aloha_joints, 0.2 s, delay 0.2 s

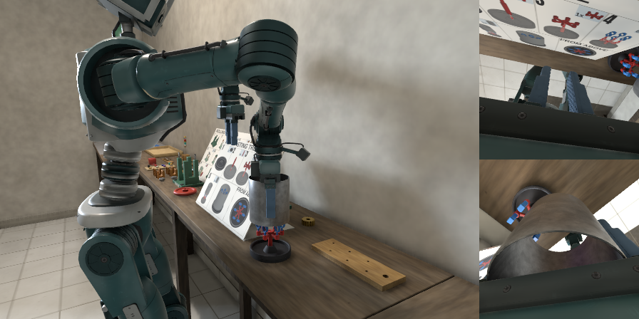R joints 98 44 -119 122 -97 68 -89, 361 -165 159, 0 -1 -100, -21 -98 1, 101. L joints 117 44 -111 133 -77 76 -78, 315 140 287, 1 0 -100, 30 -95 1, 25. Torso joints 484. Base. Camera 158 -902 425, 17 97 -19, 98 -18 -2
[2.049, 0.762, -1.933, 2.320, -1.337, 1.325, -1.367, 0.23, 1.718, 0.763, -2.070, 2.134, -1.701, 1.187, -1.556, 0.92, 0.484, 0.000, 0.000, 0.000]

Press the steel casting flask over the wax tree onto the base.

[2.041, 0.761, -1.939, 2.323, -1.349, 1.318, -1.362, 0.23, 1.680, 0.582, -2.046, 2.182, -1.737, 1.182, -1.440, 0.83, 0.488, 0.000, 0.000, 0.000]
